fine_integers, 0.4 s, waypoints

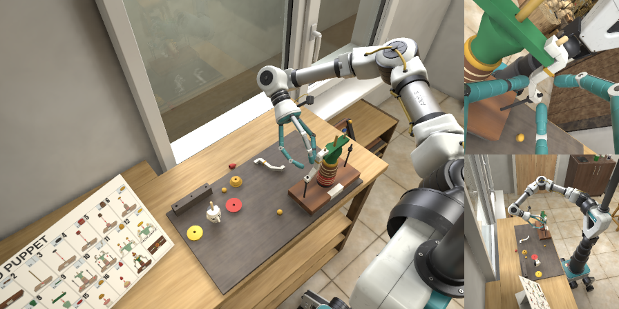R 381 -207 197, -83 32 -46, 16 92 35, 36, tips 0 -25 200, 21 12 200, -21 12 199. Base. Camera 67 329 950, 51 -40 -76, -68 -73 -7
38147,-20730,19746,483,-20794,-4793,3640,0,-2462,19974,2123,1241,19986,-2138,1215,19947,0,0,0

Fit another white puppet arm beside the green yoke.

42739,-20050,19511,4993,-21304,-6338,3656,0,-2551,20007,2155,1310,19969,-2160,1292,19930,-3,0,-2
